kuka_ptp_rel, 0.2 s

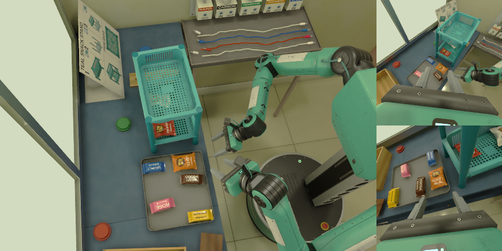R joints 28 37 -52 121 8 -82 -109, 570 -162 122, 70 1 -71, -14 -98 -14, 69. L joints 60 16 -29 106 -118 94 -6, 633 25 444, 39 -64 -66, -89 -46 -9, 45. Torso joints 763. Base. Camera 832 318 1433, -12 -42 -90, -98 22 3

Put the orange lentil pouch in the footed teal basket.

R: PTP_REL {A1 6.44, A2 -3.94, A3 -1.17, A4 -8.68, A5 6.44, A6 -2.06, A7 -6.38}
L: PTP_REL {A1 0.00, A2 0.02, A3 0.03, A4 0.14, A5 0.02, A6 0.05, A7 0.08}
